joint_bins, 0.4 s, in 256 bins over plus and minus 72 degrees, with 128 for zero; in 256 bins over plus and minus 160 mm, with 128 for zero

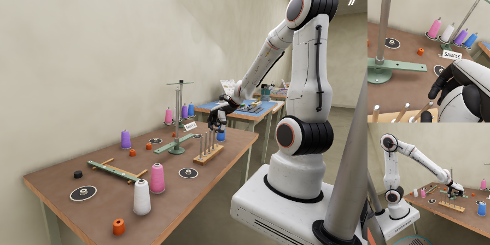R joints 39 4 130 50 23 -66, 507 -242 129, 7 15 -99, 91 -42 0, 15, tips 24 41 155, 25 93 157, 9 62 106, -14 57 94, -30 56 85. Torso joints 438. Base. Camera -11 640 458, 62 -73 -27, -76 -65 3

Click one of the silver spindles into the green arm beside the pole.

128 128 128 129 128 127 29 128 128 128 128 128 128 128 128 128 128 128 128 128 128 128 128 128 128 128
